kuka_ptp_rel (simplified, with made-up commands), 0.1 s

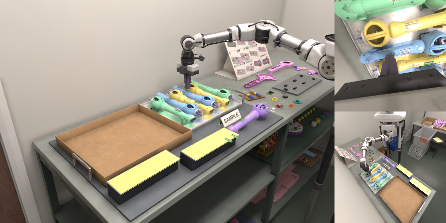R joints 43 103 -107 67 -70 82 140, 861 -120 94, -3 1 -100, -87 50 3, 0. Torso joints 669. Base. Camera 579 1234 663, 25 -85 -46, -96 -28 0

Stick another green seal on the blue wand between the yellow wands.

PTP_REL {A1 0.67, A2 0.38, A3 -0.48, A4 2.01, A5 -1.74, A6 -2.25, A7 1.61}
GRIP(0.1)
